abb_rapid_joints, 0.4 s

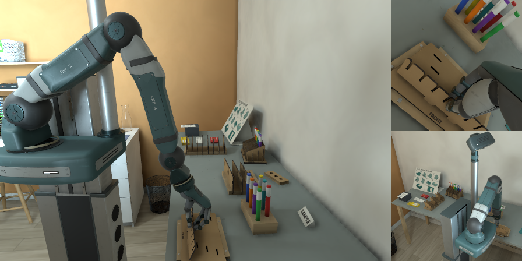R joints -94 50 118 -10 -6, 20 445 52, 8 -26 -96, -15 95 -27, 0, tips 15 40 124, 22 54 126, 4 55 125. Torso joints 748. Base. Camera 678 527 534, -96 -10 -26, -9 100 -2
MoveAbsJ [-93.6,49.7,118.4,-9.8,-6.2], vmax, fine, tool0;
g_MoveTo 0.0;
Set_thumb [15.2,40.2,124.5];
Set_index [21.5,54.4,125.5];
Set_middle [3.6,55.3,125.2];
Set_torso [748.4];
Set_base [0.0,0.0,0.0];

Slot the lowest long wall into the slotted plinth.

MoveAbsJ [-93.3,50.3,128.3,-33.3,-4.5], vmax, fine, tool0;
Set_thumb [16.1,49.4,121.4];
Set_index [20.7,46.7,122.6];
Set_middle [4.1,51.7,123.4];
